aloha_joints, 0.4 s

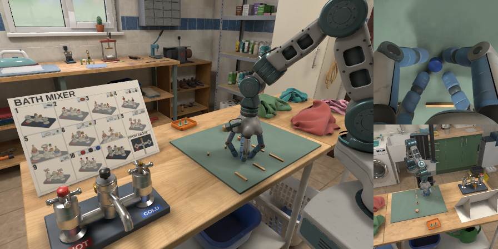R joints 25 -57 20 123 0 37 64, 485 101 29, 0 0 -100, 85 -52 0, 36, tips 0 -27 157, 28 0 157, 0 28 158, -28 0 157. Torso joints 571. Base. Camera -105 592 478, 84 -36 -41, -39 -92 2
[0.441, -1.000, 0.344, 2.151, -0.001, 0.646, 1.111, 0.23, 0.000, -0.027, 0.157, 0.028, 0.000, 0.157, 0.000, 0.028, 0.158, -0.028, 0.000, 0.157, 0.571, 0.000, 0.000, 0.000]

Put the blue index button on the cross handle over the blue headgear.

[0.442, -1.001, 0.351, 2.157, 0.000, 0.629, 1.112, 0.21, 0.000, -0.025, 0.157, 0.025, 0.000, 0.157, 0.000, 0.025, 0.158, -0.026, 0.000, 0.157, 0.571, 0.000, 0.000, 0.000]
